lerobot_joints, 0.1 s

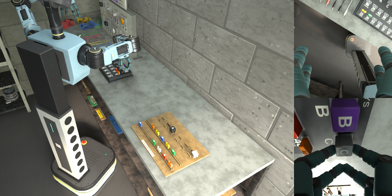R joints 88 18 -107 79 90 -99 91, 465 -143 918, -18 -40 -90, 87 -49 4, 19, tips 18 -16 129, 19 20 130, -19 5 127, -19 -4 127. L joints 153 53 -122 98 -52 106 -50, 400 272 1261, 0 0 -100, 0 -100 0, 112, tips 19 66 131, 19 -66 131, -19 -66 131, -19 66 131. Torso joints 732. Base. Camera -733 -1023 1828, 67 39 -63, 51 -86 1
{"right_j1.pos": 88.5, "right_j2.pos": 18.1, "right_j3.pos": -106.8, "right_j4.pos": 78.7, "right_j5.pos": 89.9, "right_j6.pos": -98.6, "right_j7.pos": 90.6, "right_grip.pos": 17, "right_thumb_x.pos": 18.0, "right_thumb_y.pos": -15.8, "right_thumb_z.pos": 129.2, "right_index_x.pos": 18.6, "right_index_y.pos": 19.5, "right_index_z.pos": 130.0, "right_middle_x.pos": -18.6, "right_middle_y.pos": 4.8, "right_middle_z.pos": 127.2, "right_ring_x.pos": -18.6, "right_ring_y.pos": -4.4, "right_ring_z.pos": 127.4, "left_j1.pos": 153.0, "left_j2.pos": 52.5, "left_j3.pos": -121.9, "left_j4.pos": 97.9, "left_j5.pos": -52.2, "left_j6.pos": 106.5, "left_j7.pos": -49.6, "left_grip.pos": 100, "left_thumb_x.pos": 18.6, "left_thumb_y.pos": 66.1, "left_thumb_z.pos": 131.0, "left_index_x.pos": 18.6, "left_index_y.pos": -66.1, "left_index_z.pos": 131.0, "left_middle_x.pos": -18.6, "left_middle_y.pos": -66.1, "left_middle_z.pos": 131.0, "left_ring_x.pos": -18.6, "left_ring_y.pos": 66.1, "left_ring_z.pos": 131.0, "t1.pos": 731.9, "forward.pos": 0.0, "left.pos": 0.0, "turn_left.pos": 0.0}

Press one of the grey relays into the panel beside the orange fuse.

{"right_j1.pos": 88.7, "right_j2.pos": 17.7, "right_j3.pos": -106.6, "right_j4.pos": 78.4, "right_j5.pos": 90.4, "right_j6.pos": -99.6, "right_j7.pos": 90.3, "right_grip.pos": 4, "right_thumb_x.pos": 18.5, "right_thumb_y.pos": 14.4, "right_thumb_z.pos": 111.8, "right_index_x.pos": 18.6, "right_index_y.pos": -26.2, "right_index_z.pos": 98.9, "right_middle_x.pos": -18.6, "right_middle_y.pos": -28.5, "right_middle_z.pos": 99.4, "right_ring_x.pos": -18.6, "right_ring_y.pos": 28.8, "right_ring_z.pos": 99.0, "left_j1.pos": 153.1, "left_j2.pos": 52.4, "left_j3.pos": -121.9, "left_j4.pos": 97.7, "left_j5.pos": -52.2, "left_j6.pos": 106.6, "left_j7.pos": -49.7, "left_grip.pos": 100, "left_thumb_x.pos": 18.6, "left_thumb_y.pos": 66.1, "left_thumb_z.pos": 131.0, "left_index_x.pos": 18.6, "left_index_y.pos": -66.1, "left_index_z.pos": 131.0, "left_middle_x.pos": -18.6, "left_middle_y.pos": -66.1, "left_middle_z.pos": 131.0, "left_ring_x.pos": -18.6, "left_ring_y.pos": 66.1, "left_ring_z.pos": 131.0, "t1.pos": 731.3, "forward.pos": 0.0, "left.pos": 0.0, "turn_left.pos": 0.0}
